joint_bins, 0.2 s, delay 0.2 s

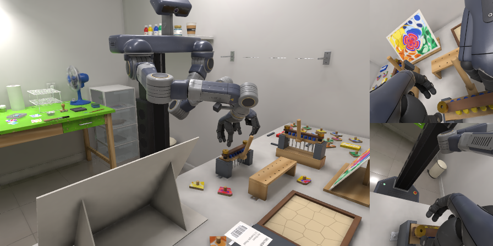R joints 17 81 -90 57 116 -100 -114, 469 -78 151, 0 0 -100, -91 42 0, 36, tips 15 21 124, 24 72 125, 6 72 125, -10 40 66, -21 39 60. L joints 99 -42 -111 108 -51 -79 10, 470 71 150, 2 0 -100, -96 -29 -2, 35, tips 15 -22 124, 23 -72 125, 6 -72 125, -10 -40 66, -21 -39 60. Torso joints 613. Base. Camera 1007 -827 509, -69 66 -29, 70 72 -1

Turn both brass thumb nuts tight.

127 128 128 127 128 127 127 96 128 128 128 128 128 128 128 128 128 128 128 128 128 128 128 129 128 128 127 128 128 128 96 128 128 128 128 128 128 128 128 128 128 128 128 128 128 128 128 128 128 128
